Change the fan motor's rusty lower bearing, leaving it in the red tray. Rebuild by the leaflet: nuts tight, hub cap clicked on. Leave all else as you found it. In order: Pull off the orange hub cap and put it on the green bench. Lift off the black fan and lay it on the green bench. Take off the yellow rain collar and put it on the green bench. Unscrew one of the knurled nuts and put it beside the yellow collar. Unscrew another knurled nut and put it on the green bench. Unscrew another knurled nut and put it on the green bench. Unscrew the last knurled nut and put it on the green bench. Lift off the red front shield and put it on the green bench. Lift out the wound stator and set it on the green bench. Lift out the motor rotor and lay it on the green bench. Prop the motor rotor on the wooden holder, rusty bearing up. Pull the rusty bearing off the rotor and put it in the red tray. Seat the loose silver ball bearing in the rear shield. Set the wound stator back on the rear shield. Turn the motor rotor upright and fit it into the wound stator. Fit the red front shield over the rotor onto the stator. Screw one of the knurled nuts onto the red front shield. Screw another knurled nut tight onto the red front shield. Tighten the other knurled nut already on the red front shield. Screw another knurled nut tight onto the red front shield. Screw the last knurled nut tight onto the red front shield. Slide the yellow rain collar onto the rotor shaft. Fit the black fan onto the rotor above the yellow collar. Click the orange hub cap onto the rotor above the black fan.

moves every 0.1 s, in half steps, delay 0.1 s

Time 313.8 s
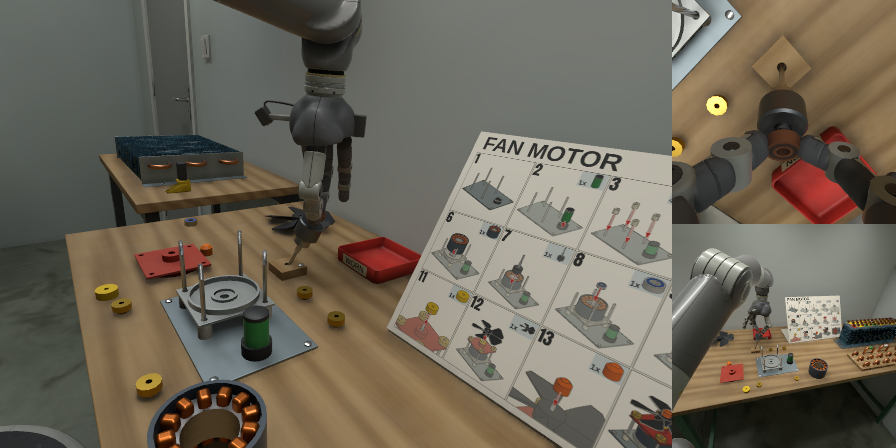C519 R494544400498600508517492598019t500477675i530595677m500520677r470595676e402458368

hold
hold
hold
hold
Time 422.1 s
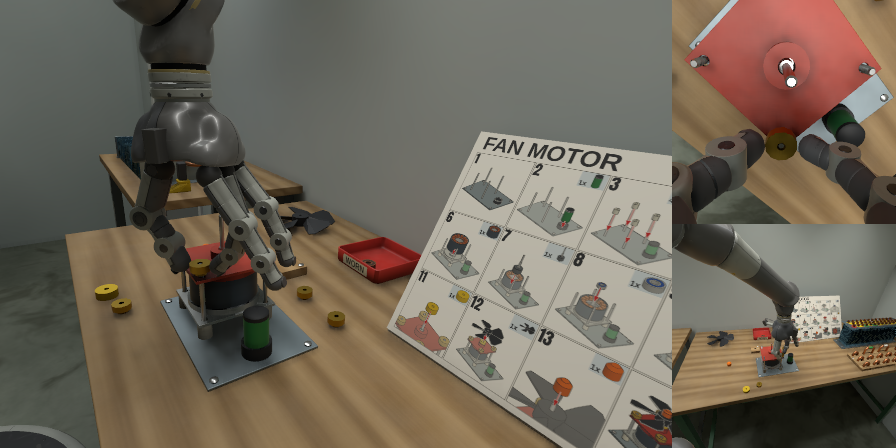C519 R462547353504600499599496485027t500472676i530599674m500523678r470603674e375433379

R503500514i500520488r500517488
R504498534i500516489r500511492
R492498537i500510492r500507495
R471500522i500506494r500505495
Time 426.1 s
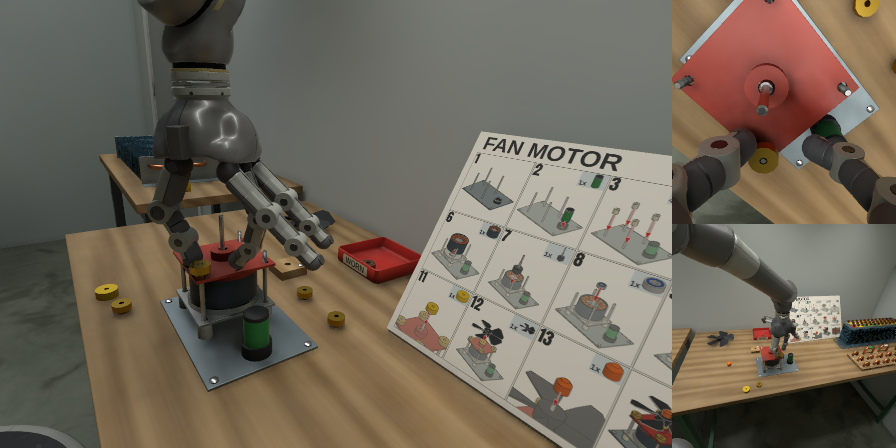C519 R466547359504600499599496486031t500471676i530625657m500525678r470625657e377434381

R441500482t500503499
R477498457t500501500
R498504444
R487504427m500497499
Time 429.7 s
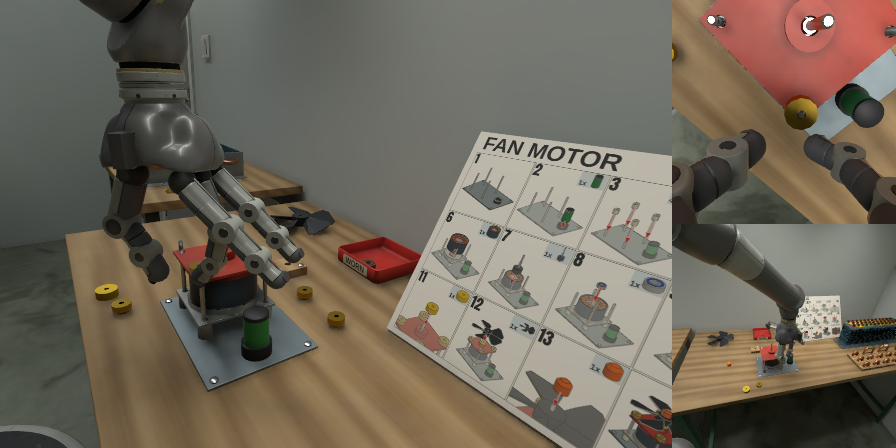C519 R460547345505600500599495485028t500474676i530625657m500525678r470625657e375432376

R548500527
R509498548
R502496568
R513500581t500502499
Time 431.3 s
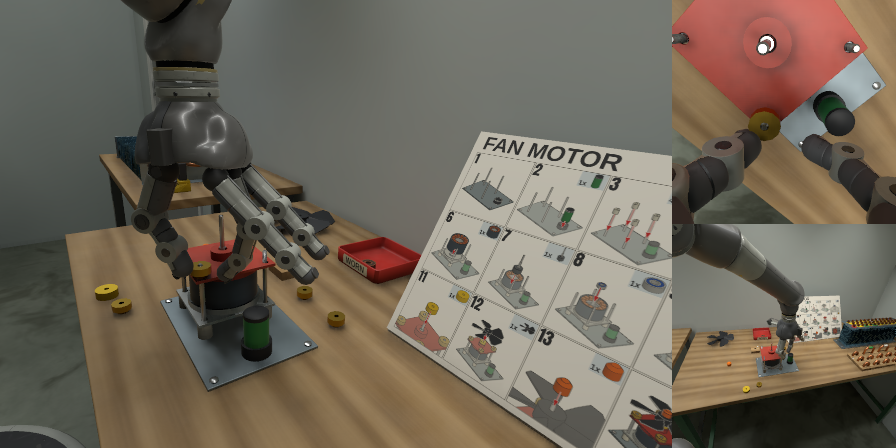C519 R465546353504600499599496485034t500467677i530625657m500524678r470625657e378434379

R487508549t500508499
R446508504
R454500471t500502500
R485502453
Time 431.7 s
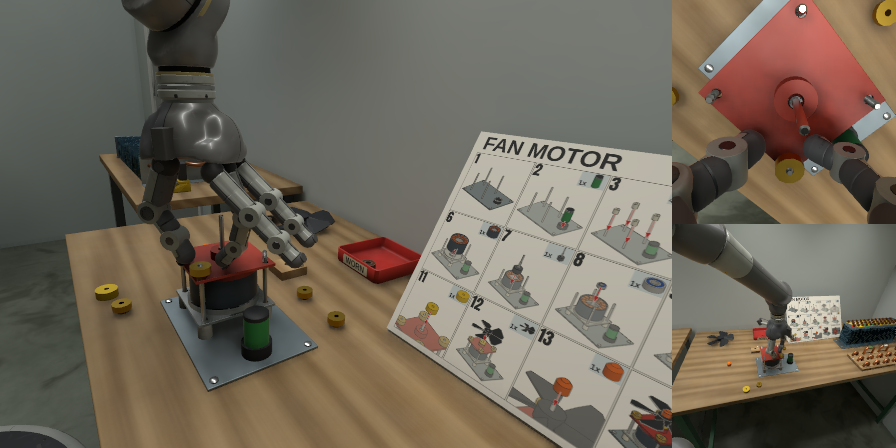C519 R459547357505600499599495485029t500474676i530625657m500526679r470625657e373431380

R492504436t500499500
R482500431m500496499
R483498459m500495499
R497500488m500498500
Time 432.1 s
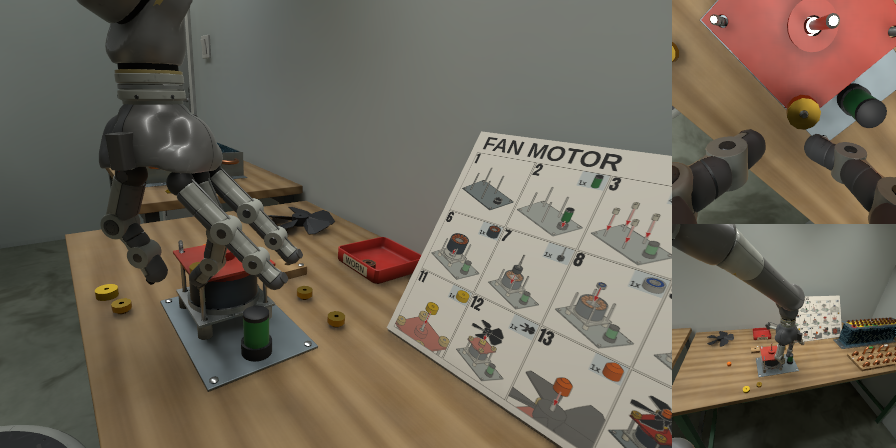C519 R457547345505600500599495485028t500473676i530625657m500525678r470625657e373431376

hold
hold
R498480500
R502458504t500498500m500503500
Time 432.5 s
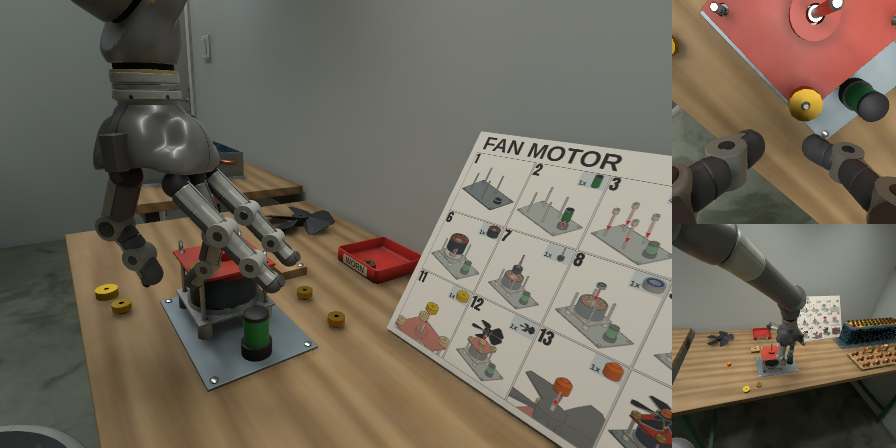C519 R457546345504600499599496485028t500473676i530625657m500524678r470625657e372431376

R513436513
R526428528t500498500
R545444547
R560470562
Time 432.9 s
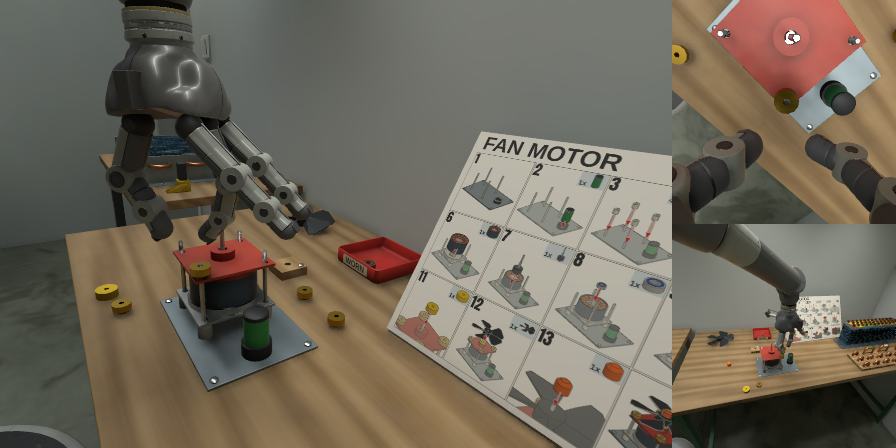C519 R463532351505600499599495485033t500471676i530625657m500527678r470625657e371430378

R569496572500498500500
R569516572
R565530568
R562542564
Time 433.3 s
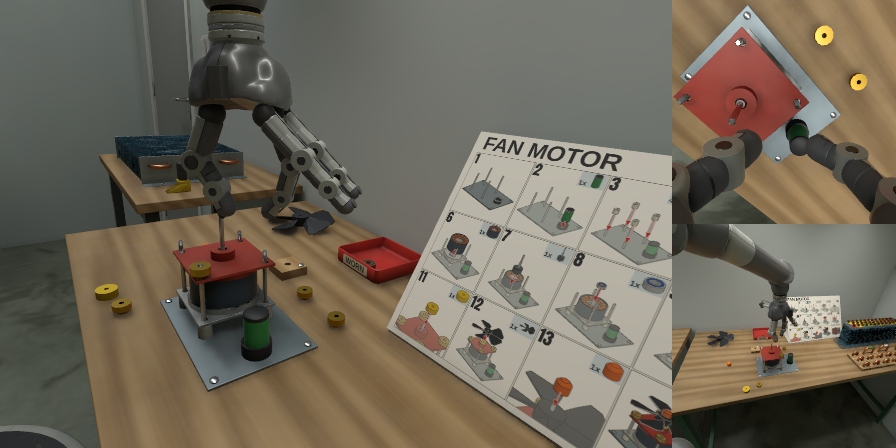C519 R478534367504600499599496486033t500471676i530625657m500527679r470625657e382437384

R556556560
R550566555502498498500
R541576543
R532584532
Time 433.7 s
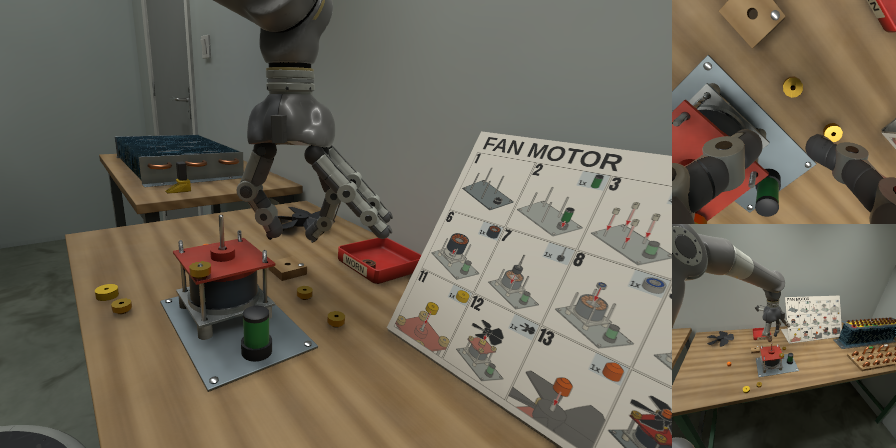C519 R489548379504600500599496487033t500471676i530625657m500527679r470625657e393448388

R519574519
R509556507500500498500
R500530500
hold
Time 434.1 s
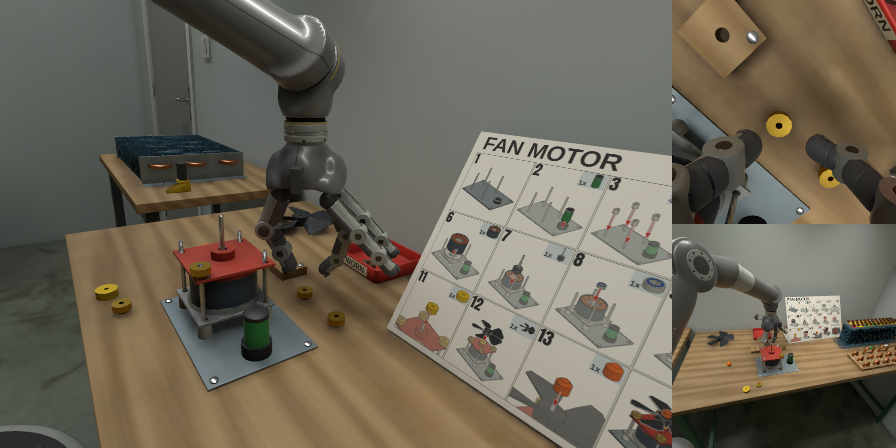C519 R492561381504600499599496487033t500471676i530625657m500527679r470625657e398454390

R500500500
hold
R500504498
R500518496
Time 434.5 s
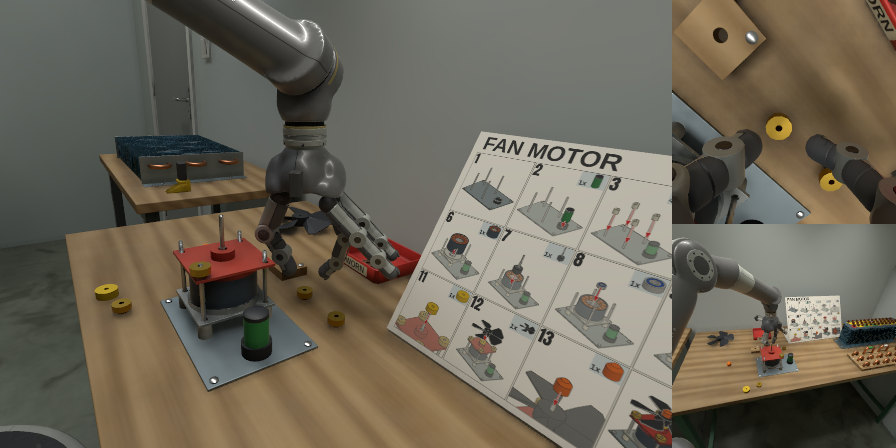C519 R492561381505600499599495487033t500471676i530625657m500527679r470625657e398454390

R502532496
R502538498
R500534500
R498520500
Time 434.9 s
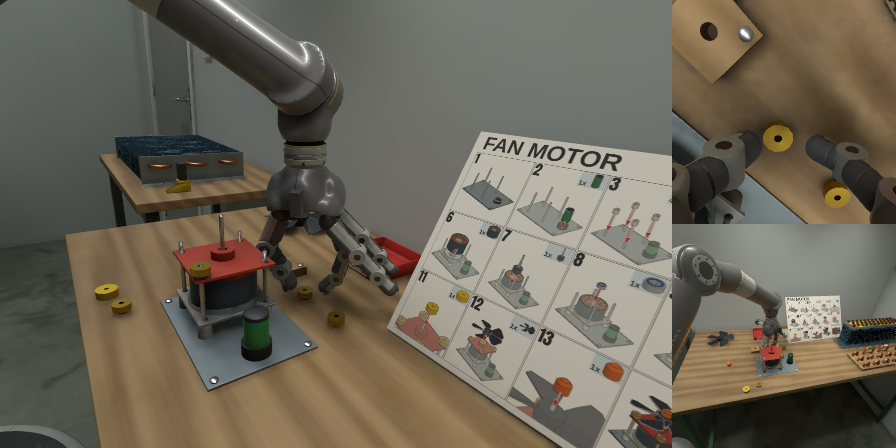C519 R492569381504600499599495487033t500471676i530625657m500527679r470625657e400457390

hold
R500502498t500504500m500495500
Rt500505500m500494500
Rm500494500
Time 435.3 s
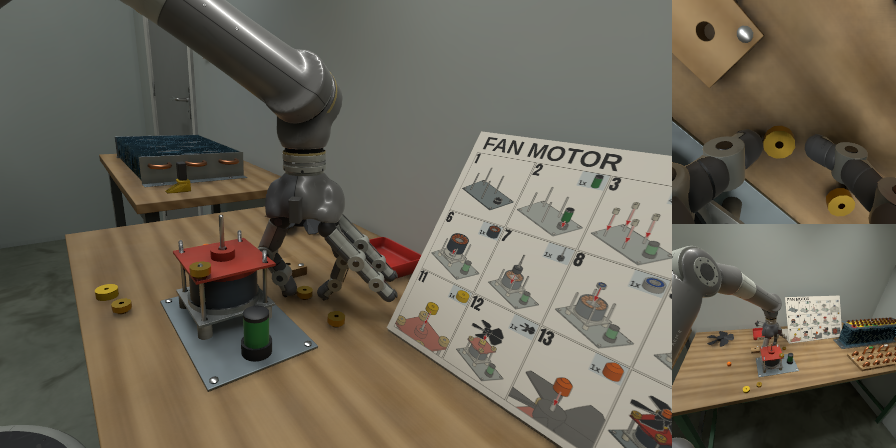C519 R492570381504600500599496487026t500474676i530625657m500523679r470625657e400457390

Rt500505500m500494500
Rt500505500m500494500
Rt500505500m500494500
Rt500502499i500499500m500496498
Rt500505498i500497503m500491496r500497502
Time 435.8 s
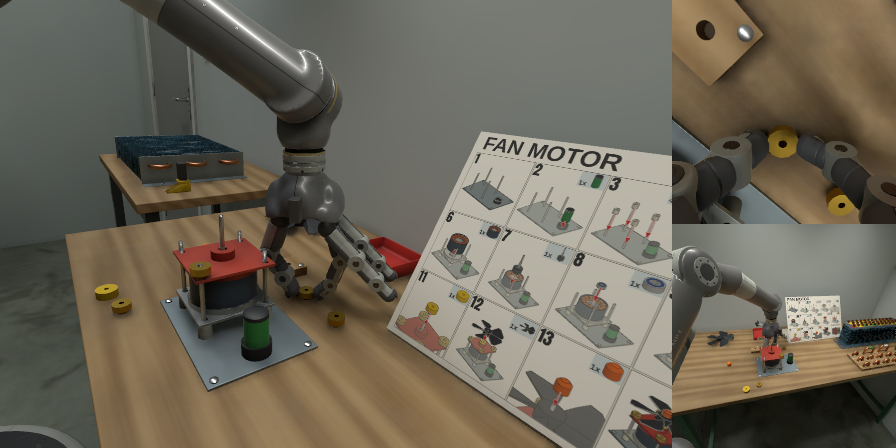C519 R492569381504600500599496487020t500476676i530624657m500519679r470625657e400457390

Rt500509496i500493506m500485493r500493506
Rt500510496i500493506r500492506
Ri500491507m500486495r500492506
Ri500492506r500492506
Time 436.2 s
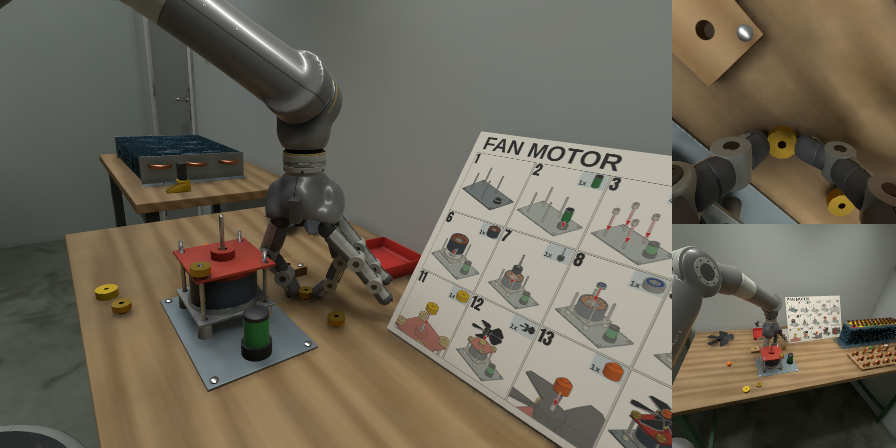C519 R492570381504600500599496487018t500477675i530614666m500518678r470616664e401457390

Ri500495503r500492505
Ri500498501r500492505
Rt500509497r500492505
R500498500i500503498r500492505
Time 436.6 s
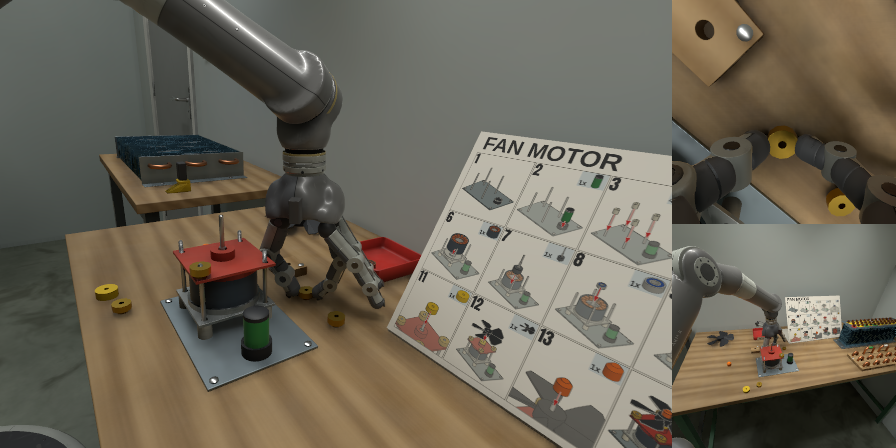C519 R492570381504600500599496487018t500477675i530604673m500518678r470607670e400457390

R500486500r500492505
R498470500r500492504
R484442501
R468418502
